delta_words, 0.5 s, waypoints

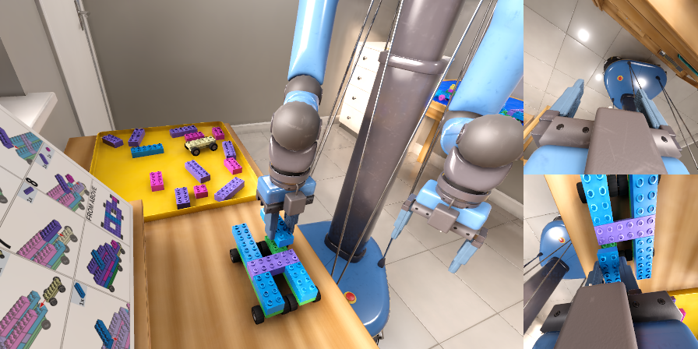R 64 394 381, 0 100 0, -93 0 -38, 31. L 336 378 339, 0 100 0, -71 0 70, 94. Base. Camera 472, 4 57 82, 100 -7 0

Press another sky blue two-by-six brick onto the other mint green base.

R right 1 down 22 near 3 close 30 L right 0 B500500500
